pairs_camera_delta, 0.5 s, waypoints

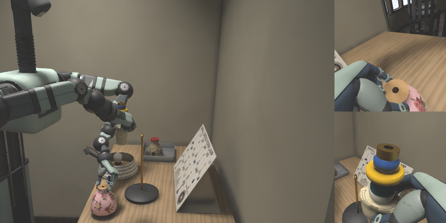R -166 63 1018, -18 61 77, 97 -4 25, 41, tips 13 10 104, 20 64 105, 5 62 105, -8 37 47. L -260 317 1137, -27 92 -28, -91 -15 39, 26, tips 12 -10 104, 14 -60 105, 5 -37 57, -8 -34 52. Base. Camera 1457, 3 -96 -27

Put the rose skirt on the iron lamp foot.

R: position x=-1 y=-1 z=+0 grip=-14 thumb thumb_x=+3 thumb_y=+19 thumb_z=-3 index index_x=-1 index_y=-9 index_z=-1 middle middle_x=-1 middle_y=-8 middle_z=-2 ring ring_x=+0 ring_y=-1 ring_z=+0 | L: position x=+29 y=-115 z=+8 grip=-14 thumb thumb_x=+3 thumb_y=-23 thumb_z=-4 index index_x=+2 index_y=+22 index_z=-7 middle middle_x=+0 middle_y=+0 middle_z=-3 ring ring_x=+0 ring_y=-1 ring_z=-3 | base forward=+0 left=+0 turn_left=+0.0
